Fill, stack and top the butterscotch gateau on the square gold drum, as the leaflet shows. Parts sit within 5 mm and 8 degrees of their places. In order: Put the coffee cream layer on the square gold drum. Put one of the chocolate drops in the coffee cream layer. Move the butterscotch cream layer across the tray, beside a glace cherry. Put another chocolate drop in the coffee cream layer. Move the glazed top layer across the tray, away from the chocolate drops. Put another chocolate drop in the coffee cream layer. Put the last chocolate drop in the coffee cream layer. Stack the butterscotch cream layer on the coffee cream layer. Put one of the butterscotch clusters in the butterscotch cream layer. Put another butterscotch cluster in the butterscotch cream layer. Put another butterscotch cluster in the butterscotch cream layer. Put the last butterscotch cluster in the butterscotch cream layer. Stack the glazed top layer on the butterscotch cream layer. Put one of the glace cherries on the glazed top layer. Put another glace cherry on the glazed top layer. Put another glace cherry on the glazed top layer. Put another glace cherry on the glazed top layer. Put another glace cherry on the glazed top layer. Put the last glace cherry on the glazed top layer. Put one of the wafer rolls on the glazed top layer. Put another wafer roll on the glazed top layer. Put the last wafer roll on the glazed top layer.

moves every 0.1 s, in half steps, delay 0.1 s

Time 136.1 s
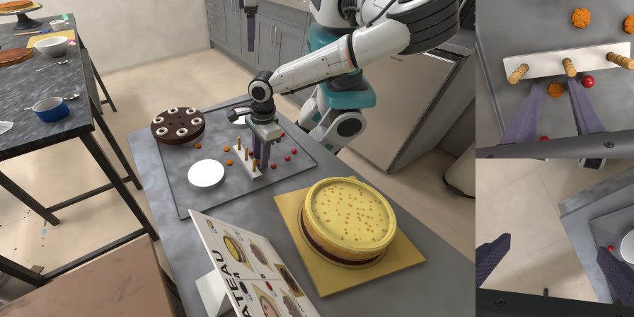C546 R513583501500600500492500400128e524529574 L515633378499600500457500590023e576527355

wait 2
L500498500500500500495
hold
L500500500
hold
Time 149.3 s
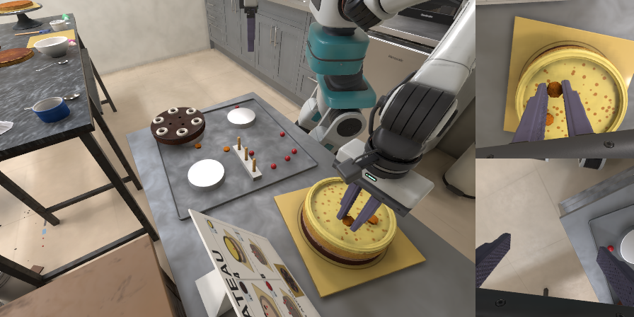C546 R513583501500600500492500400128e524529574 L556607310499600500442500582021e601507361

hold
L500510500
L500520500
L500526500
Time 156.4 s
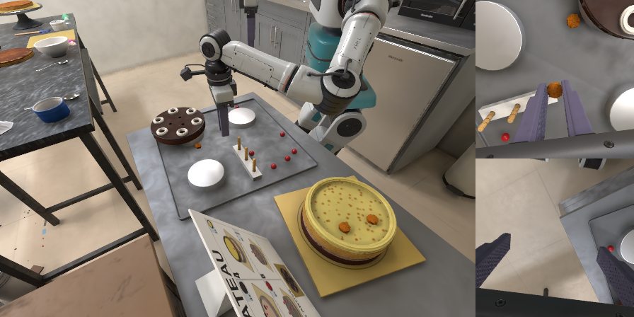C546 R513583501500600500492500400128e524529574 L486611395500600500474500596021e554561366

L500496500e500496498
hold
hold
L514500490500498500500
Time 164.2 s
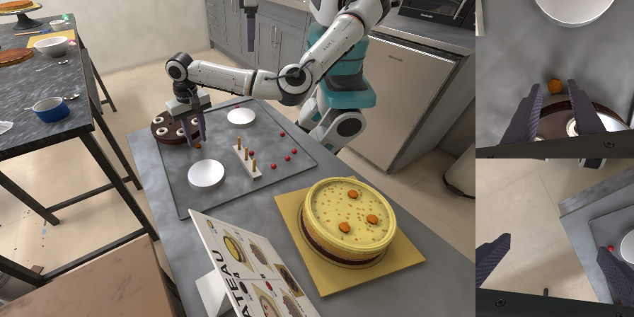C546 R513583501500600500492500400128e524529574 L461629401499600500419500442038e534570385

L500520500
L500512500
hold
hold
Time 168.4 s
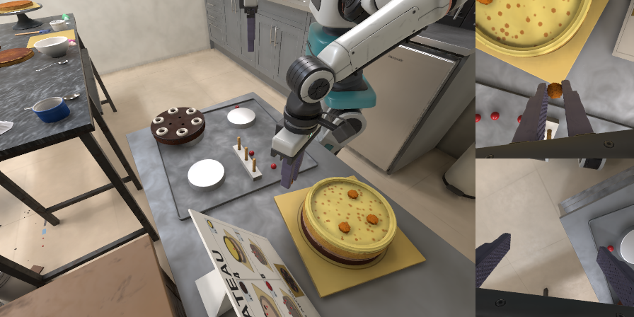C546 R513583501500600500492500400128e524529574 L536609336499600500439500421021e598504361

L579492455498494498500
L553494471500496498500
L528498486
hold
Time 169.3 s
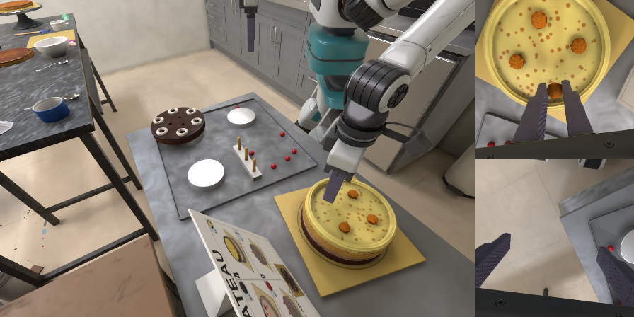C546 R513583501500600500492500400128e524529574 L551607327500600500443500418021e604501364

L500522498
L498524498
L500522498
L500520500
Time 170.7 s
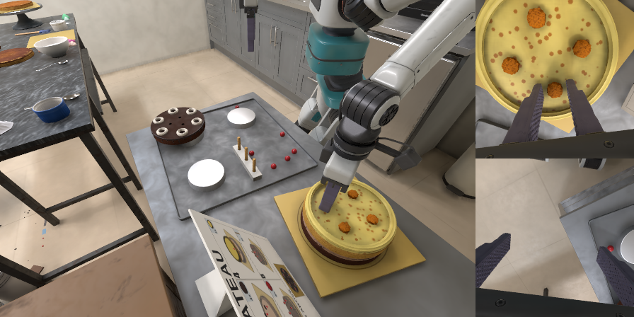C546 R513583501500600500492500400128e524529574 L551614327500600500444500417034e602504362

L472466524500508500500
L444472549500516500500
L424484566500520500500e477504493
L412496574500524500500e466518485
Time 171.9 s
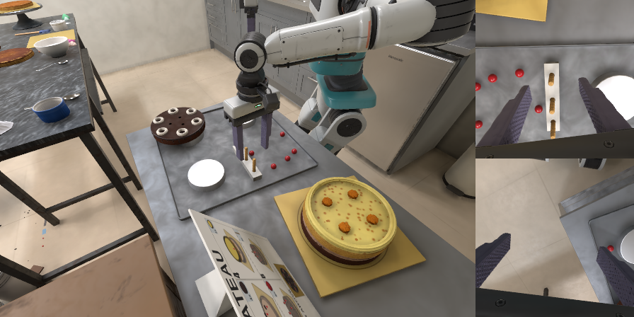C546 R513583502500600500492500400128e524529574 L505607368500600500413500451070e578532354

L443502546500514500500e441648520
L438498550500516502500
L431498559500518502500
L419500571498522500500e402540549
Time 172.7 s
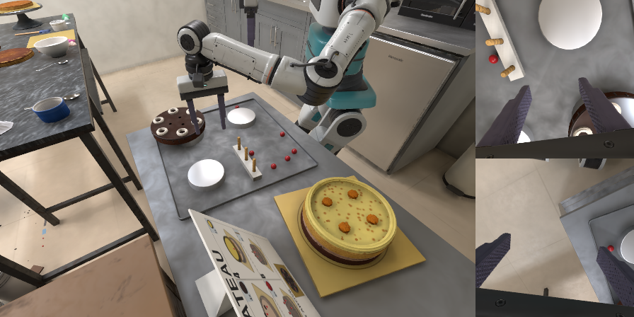C546 R513583501500600500492500400128e524529574 L471608397501600500402501481070e540559375

L408500578500526502500
L408502580499524504500
L410502576501524504500
L417502569502524502500
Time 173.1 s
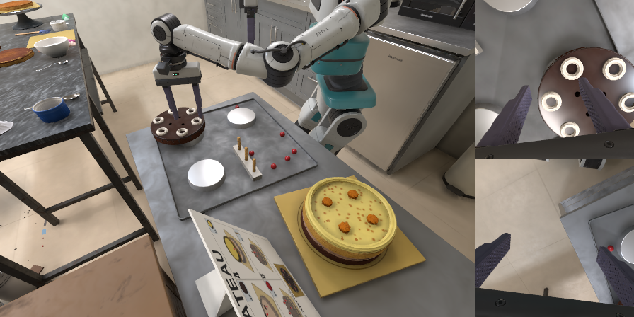C546 R513583501500600500492500400128e524529574 L451607414501600500400501500070e522555396

L434502553500518502500
L454502536499510504500
L475502517499506504500
L492502503
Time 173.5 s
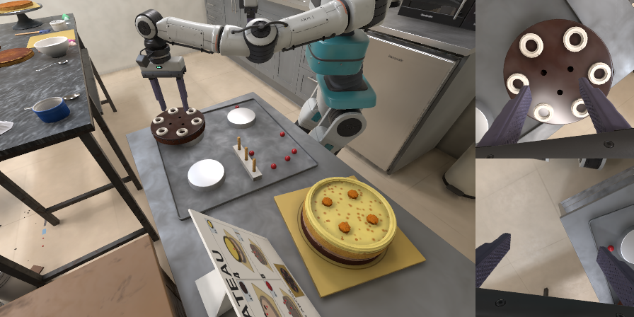C546 R513583502500600500492500400128e524529574 L441607423501600499401501510070e514549411

hold
hold
hold
hold
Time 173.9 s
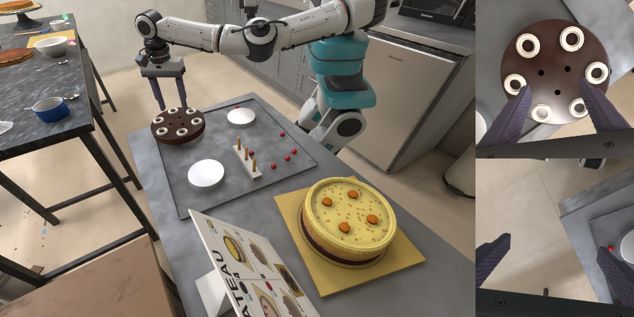C546 R513583501500600500492500400128e524529574 L441607423500600499401500510070e514549410

L498502500
hold
hold
L500502500
L500510500
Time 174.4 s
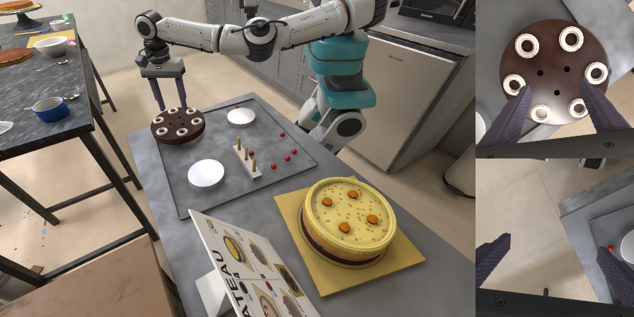C546 R513583501500600500492500400128e524529574 L441608423500600499401500510070e514549411

L500522498502500500500
L500532498
L498536498
L500534500
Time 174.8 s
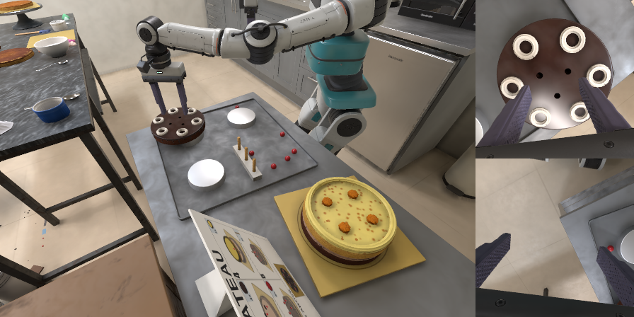C546 R513583501500600500492500400128e524529574 L441613423500600500401500510070e515552411

L500530500
L500524500
L498518500500500500520
L500512500
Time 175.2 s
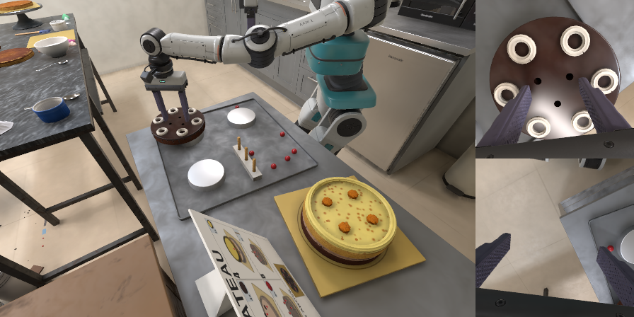C546 R513583501500600500492500400128e524529574 L440620423500600500401500510070e515554412

hold
hold
hold
hold
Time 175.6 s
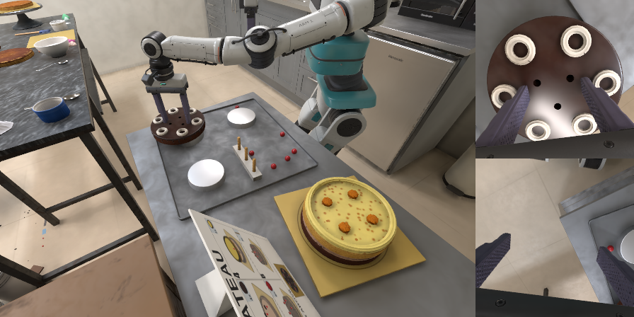C546 R513583501500600500492500400128e524529574 L441620423500600500401500510087e515554412

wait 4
L500498502
hold
hold
L500486502
L500474502
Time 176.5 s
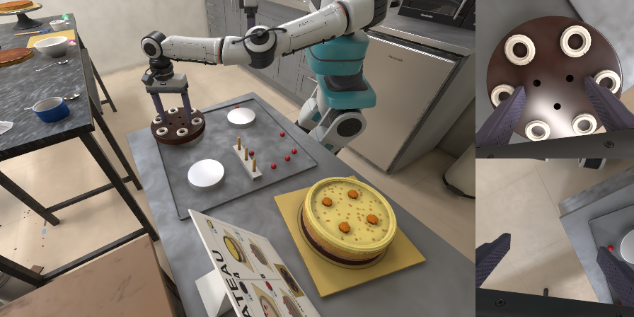C546 R513583501500600500492500400128e524529574 L441620423500600500401500510087e515554412

L500456500
L500446500
L500442500
L500444500
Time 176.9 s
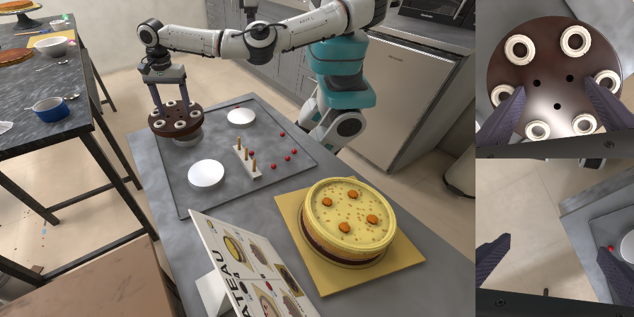C546 R513583501500600500492500400128e524529574 L441608423500600500401500510087e514550410

L500454500
L500470500
L500484500
hold
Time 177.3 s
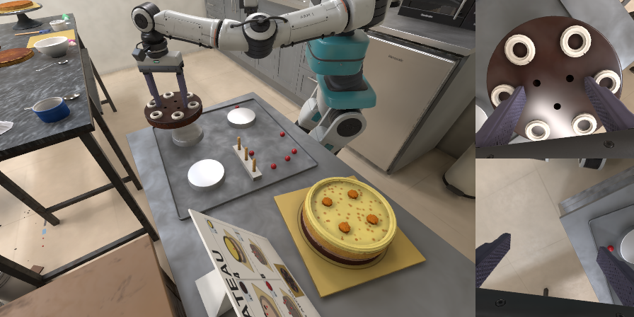C546 R513583501500600500492500400128e524529574 L440603423500600500401500510087e514546411

hold
hold
L514496490
L528496476
L548498458500502500500
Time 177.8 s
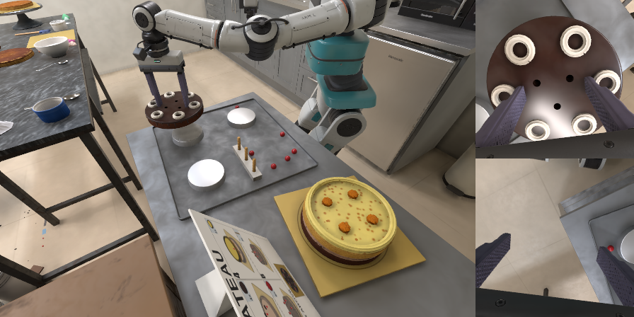C546 R513583502500600500492500400128e524529574 L443603420500600500401500510087e516549405

L569496445
L578494434502502500500
L580494433502504500500e566508404
L580496433500504498500e572488409
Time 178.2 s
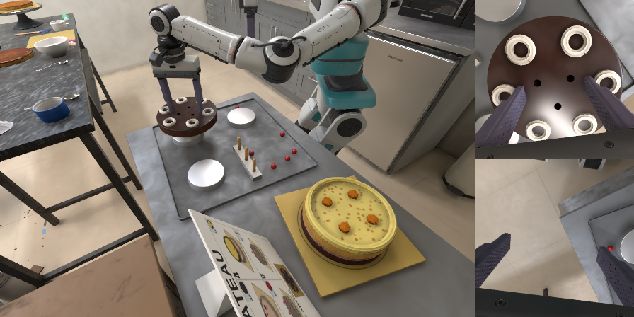C546 R513583501500600500492500400128e524529574 L459602407498600500401498512087e529554383

L582496433e574486420
L582496433500502498500e579488429
L582496433
L580494433500502498500
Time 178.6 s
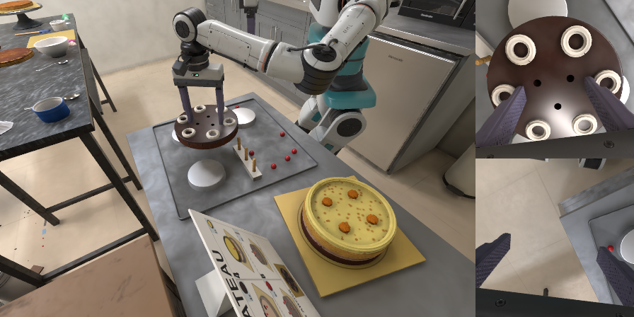C546 R513583501500600500492500400128e524529574 L478602392499600500401499514087e547551367

L580494433500504498500
L580494433
L580496433500502498500
L580494433500502498500
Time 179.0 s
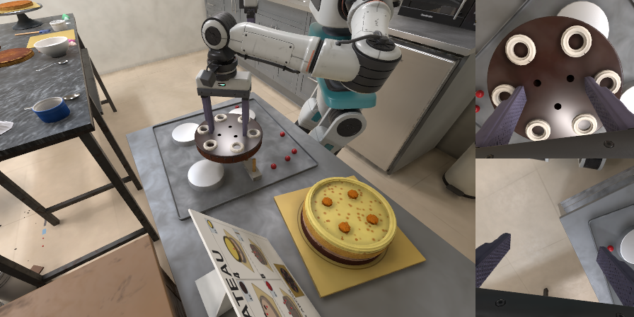C546 R513583501500600500492500400128e524529574 L495601377499600500401499517087e568543356

L580494433500502498500
L580494435500502498500
L580494435500502500500
L580496433500502500500
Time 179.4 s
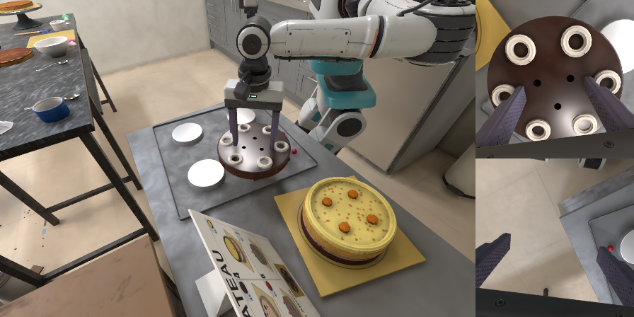C546 R513583501500600500492500400128e524529574 L513601362499600501402499519087e588527354

L580494433500502498500
L580494433498504498500
L580494433e564466519
L580494433500502500500
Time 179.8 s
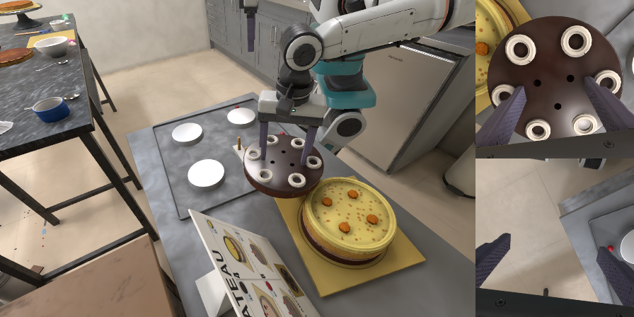C546 R513583501500600500492500400128e524529574 L531600347499600501402499521087e604517358

L580496433500502500500
L582496433498502498500
L580494435498502498500
L576494436e536498515
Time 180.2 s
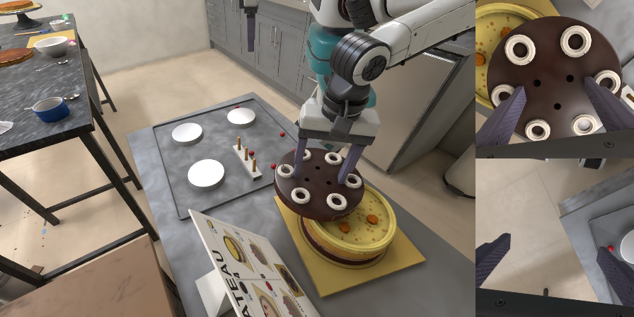C546 R513583501500600500492500400128e524529574 L549600332499600501403499523087e615512362

L571494440500502500500
L555496453
L537496471
L516496488498500498500
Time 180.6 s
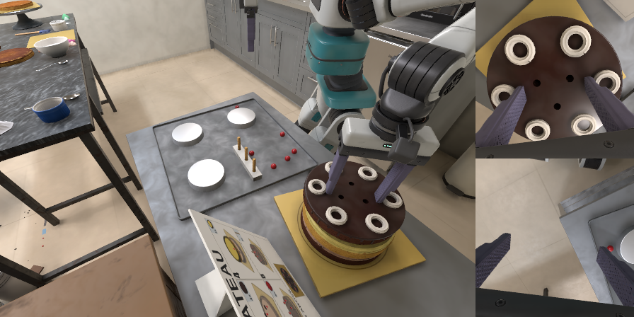C546 R513583501500600500492500400128e524529574 L561600321499600501403499524087e620513364

hold
hold
L500504502
L500512502
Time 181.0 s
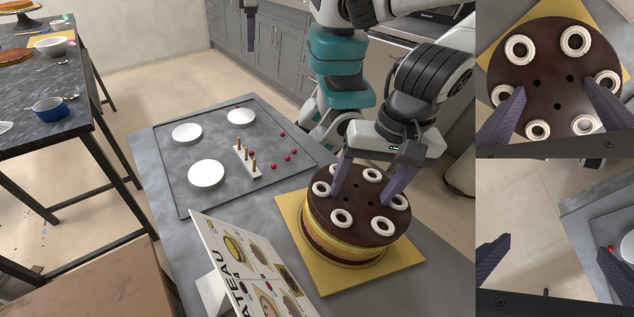C546 R513583501500600500492500400128e524529574 L562600321500600501403500524087e620513364

L498516500
L498516500498500500500
L500512500
L502508502
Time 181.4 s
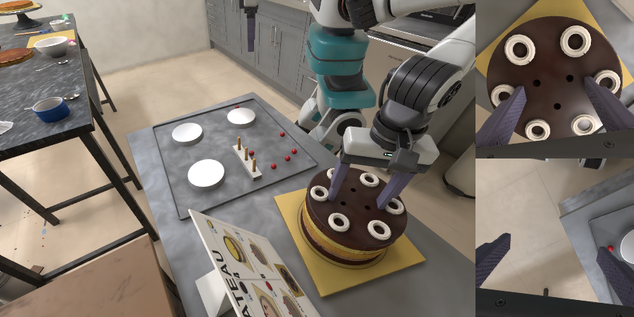C546 R513583501500600500492500400128e524529574 L562604321500600500403500524087e619513364

L500504502
hold
L500496500
hold
L500496500500500500490
L500496500500500500490
L500496500500500500490
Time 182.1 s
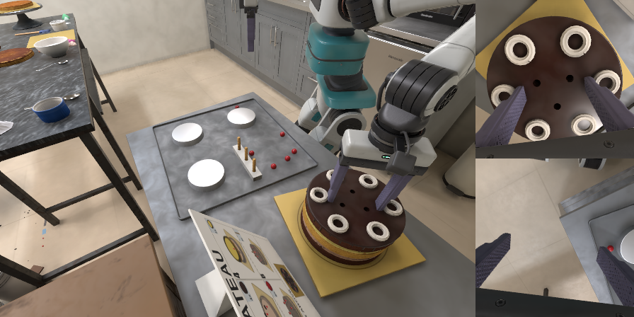C546 R513583501500600500492500400128e524529574 L562605321500600500403500524087e619514364

hold
L502498502500500500490
L502502500500500500495
L500502500
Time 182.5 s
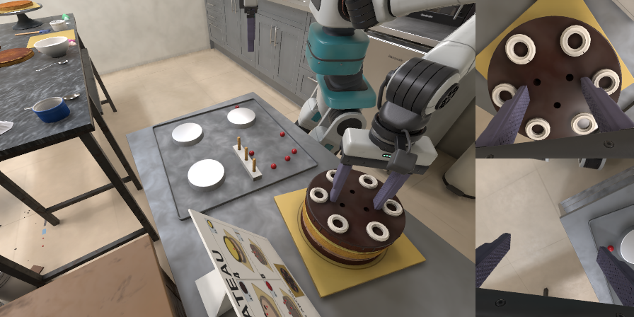C546 R513583501500600500492500400128e524529574 L562605321500600500403500524071e619513364

hold
hold
hold
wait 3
L500486500
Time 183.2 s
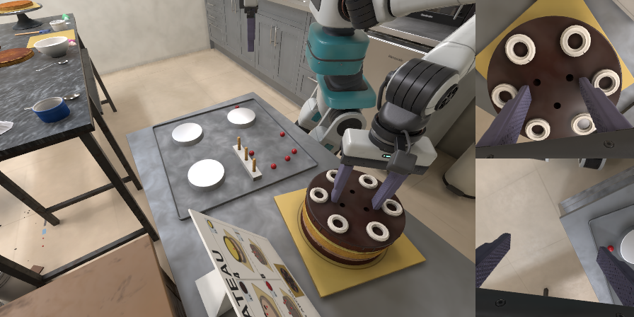C546 R513583501500600500492500400128e524529574 L562605321500600500403500524072e619513364

L497472506500500500466
L480468529
L460474555e498492502
L445488575e490496497
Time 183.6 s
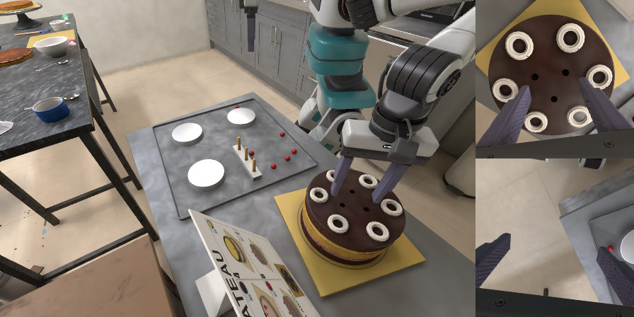C546 R513583501500600500492500400128e524529574 L559599325500600499403500524072e619511365

L435502590502502500500e479498491
L432508595e469500488
L430508593e462508482
L432506595e456516480
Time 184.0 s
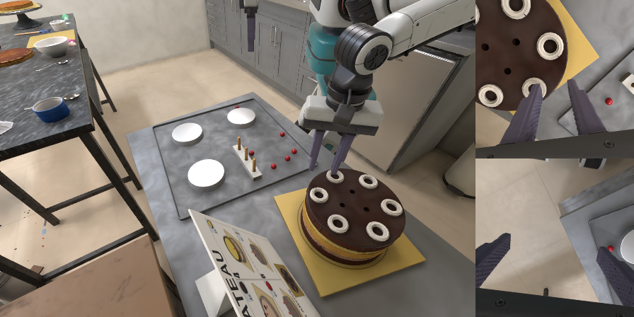C546 R513583501500600500492500400128e524529574 L544599345500600500403500525038e613511362

L432510593e449522476
L435522590e441534473
L440538582e435540474
L457562558
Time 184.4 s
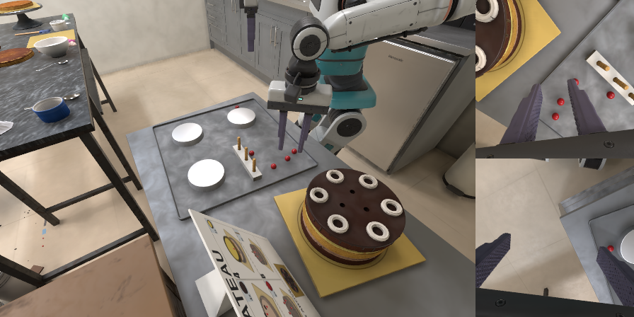C546 R513583501500600500492500400128e524529574 L528605368500600500403500525038e600518357

L477578533
L492564513
L497540504
L500520500500502500500
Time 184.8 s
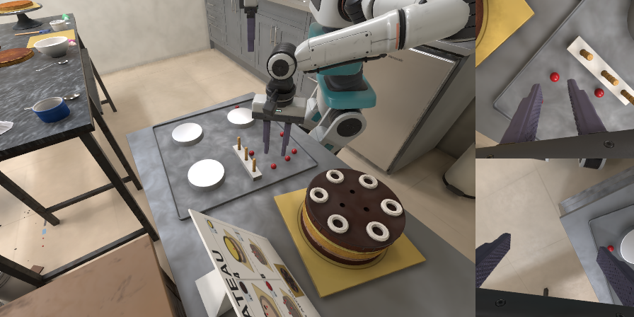C546 R513583501500600500492500400128e524529574 L525618372500600500403500525038e592523355

hold
hold
hold
L502516500
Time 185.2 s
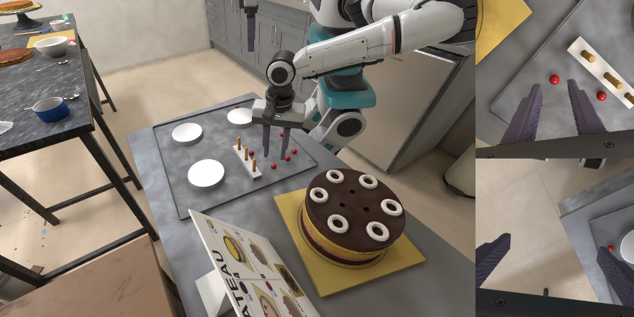C546 R513583501500600500492500400128e524529574 L525619372500600500403500526038e592523355

L502534500500498502500
L500542498
L500540500
L500536500
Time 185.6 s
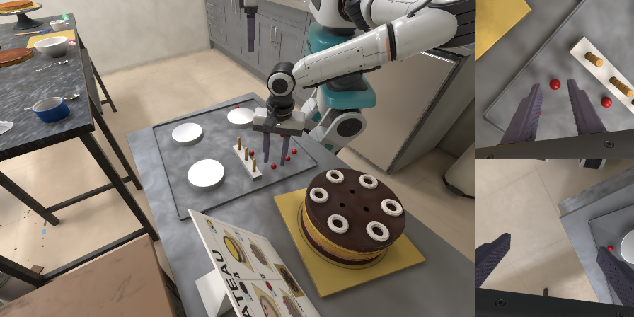C546 R513583501500600500492500400128e524529574 L525627372500600500403500525038e590525354

L502528500
L502516500
L500504500
hold
